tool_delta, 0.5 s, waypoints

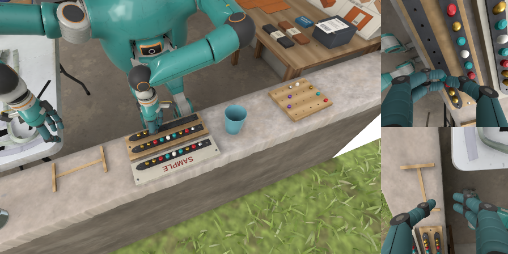R -462 556 380, 1 100 1, -35 -1 94, 33, tips 0 -25 145, 12 24 146, -12 24 147. L -155 636 447, 1 100 0, -7 0 -100, 1, tips 0 10 130, 12 -8 131, -12 -9 131. Base. Camera 679, -4 82 57, 100 5 0

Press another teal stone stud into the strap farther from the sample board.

R500500500500500500501t500499500i500499500m500500500 L500500506500500500499t500499499i500502499m500502499 B500500500
